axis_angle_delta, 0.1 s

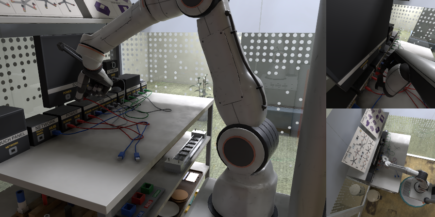R 730 -204 125, 46 8 -88, 17 -99 0, 0, tips 25 53 154, 26 79 156, 9 64 89, -15 61 80, -31 59 72. Base. Camera -1 608 415, 40 -87 -30, -91 -42 -1

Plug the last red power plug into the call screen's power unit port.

position: 2.6 -0.1 0.1; rotation: 0.06 -0.61 -0.79 6.4; thumb: 0.2 1.3 -0.6; index: 0.2 -1.3 -0.7; middle: 0.0 0.0 0.0; ring: 0.0 0.0 0.0; little: 0.1 0.0 0.0
base: 0.0 0.0 0.0
